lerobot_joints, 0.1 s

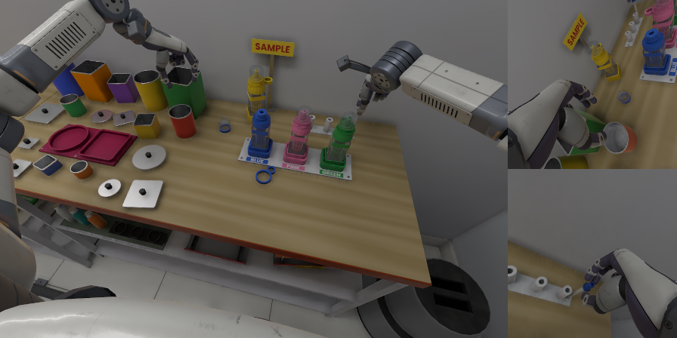R joints 88 27 -92 70 52 -63 63, 753 -167 118, 9 -1 -100, 98 -18 9, 21, tips 15 26 124, 24 62 126, 6 63 125, -10 40 66, -22 39 59. L joints 80 55 -64 74 94 -71 -25, 650 349 194, 1 0 -100, -76 65 0, 54, tips 15 -12 124, 24 -81 126, 6 -82 125, -10 -40 66, -22 -39 59. Torso joints 653. Base. Camera 123 17 538, 60 14 -79, 23 -97 0
{"right_j1.pos": 88.0, "right_j2.pos": 27.1, "right_j3.pos": -92.2, "right_j4.pos": 69.8, "right_j5.pos": 52.5, "right_j6.pos": -63.1, "right_j7.pos": 63.4, "right_grip.pos": 22, "right_thumb_x.pos": 15.1, "right_thumb_y.pos": 25.9, "right_thumb_z.pos": 124.4, "right_index_x.pos": 23.7, "right_index_y.pos": 61.5, "right_index_z.pos": 125.8, "right_middle_x.pos": 6.1, "right_middle_y.pos": 62.9, "right_middle_z.pos": 125.3, "right_ring_x.pos": -10.2, "right_ring_y.pos": 40.4, "right_ring_z.pos": 65.9, "right_little_x.pos": -21.6, "right_little_y.pos": 39.0, "right_little_z.pos": 59.5, "left_j1.pos": 80.1, "left_j2.pos": 55.4, "left_j3.pos": -64.1, "left_j4.pos": 74.3, "left_j5.pos": 94.3, "left_j6.pos": -71.3, "left_j7.pos": -24.6, "left_grip.pos": 56, "left_thumb_x.pos": 14.8, "left_thumb_y.pos": -12.4, "left_thumb_z.pos": 124.2, "left_index_x.pos": 23.7, "left_index_y.pos": -81.2, "left_index_z.pos": 125.8, "left_middle_x.pos": 5.9, "left_middle_y.pos": -81.7, "left_middle_z.pos": 125.5, "left_ring_x.pos": -9.8, "left_ring_y.pos": -40.4, "left_ring_z.pos": 65.9, "left_little_x.pos": -21.5, "left_little_y.pos": -39.0, "left_little_z.pos": 59.3, "t1.pos": 653.5, "forward.pos": 0.0, "left.pos": 0.0, "turn_left.pos": 0.0}

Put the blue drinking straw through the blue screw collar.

{"right_j1.pos": 88.1, "right_j2.pos": 27.1, "right_j3.pos": -92.2, "right_j4.pos": 69.8, "right_j5.pos": 52.5, "right_j6.pos": -63.1, "right_j7.pos": 63.3, "right_grip.pos": 12, "right_thumb_x.pos": 15.1, "right_thumb_y.pos": 30.9, "right_thumb_z.pos": 124.4, "right_index_x.pos": 23.7, "right_index_y.pos": 55.5, "right_index_z.pos": 125.8, "right_middle_x.pos": 6.1, "right_middle_y.pos": 57.9, "right_middle_z.pos": 125.3, "right_ring_x.pos": -10.2, "right_ring_y.pos": 40.4, "right_ring_z.pos": 66.0, "right_little_x.pos": -21.5, "right_little_y.pos": 39.3, "right_little_z.pos": 59.4, "left_j1.pos": 80.2, "left_j2.pos": 55.4, "left_j3.pos": -64.1, "left_j4.pos": 74.3, "left_j5.pos": 94.3, "left_j6.pos": -71.3, "left_j7.pos": -24.6, "left_grip.pos": 57, "left_thumb_x.pos": 14.4, "left_thumb_y.pos": -12.3, "left_thumb_z.pos": 124.3, "left_index_x.pos": 23.7, "left_index_y.pos": -81.7, "left_index_z.pos": 125.7, "left_middle_x.pos": 5.8, "left_middle_y.pos": -81.9, "left_middle_z.pos": 125.5, "left_ring_x.pos": -9.8, "left_ring_y.pos": -40.4, "left_ring_z.pos": 65.1, "left_little_x.pos": -21.3, "left_little_y.pos": -38.9, "left_little_z.pos": 59.4, "t1.pos": 653.5, "forward.pos": 0.0, "left.pos": 0.0, "turn_left.pos": 0.0}
